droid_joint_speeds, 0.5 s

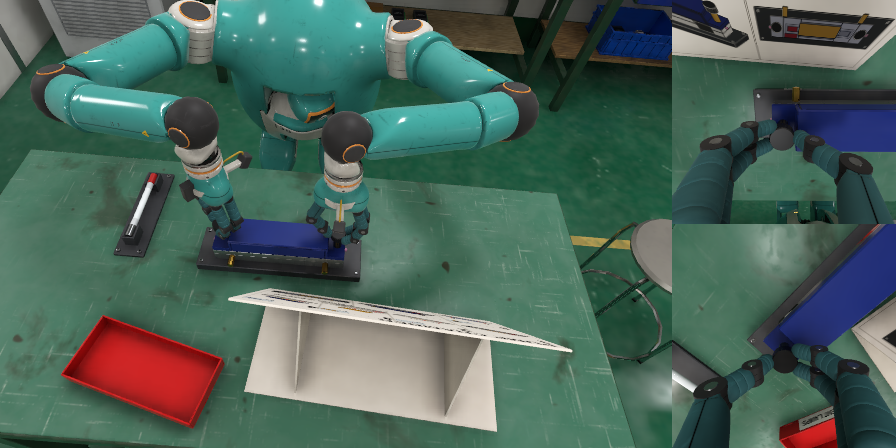R joints 119 57 -62 100 99 -103 22, 512 -110 104, 0 0 -100, 66 75 0, 18, tips 0 -19 145, 12 16 146, -12 16 146. L joints 127 60 -74 99 -76 96 -24, 514 109 104, 0 0 -100, -5 -100 0, 18, tips 0 18 145, 12 -16 146, -12 -18 146. Torso joints 323. Base. Camera 970 96 757, -59 1 -81, -6 100 6

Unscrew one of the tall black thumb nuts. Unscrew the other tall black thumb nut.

[0.01, 0.01, -0.02, 0.00, 0.01, 0.02, -2.09, 0.97, 0.000, 0.000, 0.000, 0.000, 0.000, 0.000, 0.000, 0.000, 0.000, 0.09, 0.02, -0.13, 0.01, 0.04, -0.08, 2.08, 0.98, 0.000, 0.000, 0.000, 0.000, 0.000, 0.000, 0.000, 0.000, 0.000, 0.001, 0.000, 0.000, 0.000]
